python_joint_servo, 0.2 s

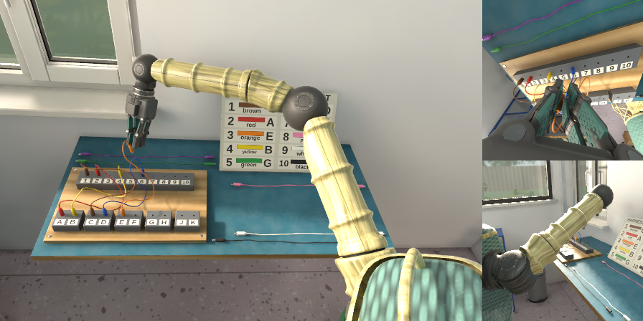R joints 124 32 44 62 -29 -82 -84, 909 -285 178, -9 40 -91, -99 -13 4, 11. Torso joints 465. Base. Camera 204 245 931, 37 -62 -69, -81 -58 10
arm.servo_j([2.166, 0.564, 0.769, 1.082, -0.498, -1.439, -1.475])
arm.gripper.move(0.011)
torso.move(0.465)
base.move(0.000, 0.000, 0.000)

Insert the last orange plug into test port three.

arm.servo_j([2.068, 0.510, 0.826, 0.958, -0.431, -1.437, -1.540])
arm.gripper.move(0.000)
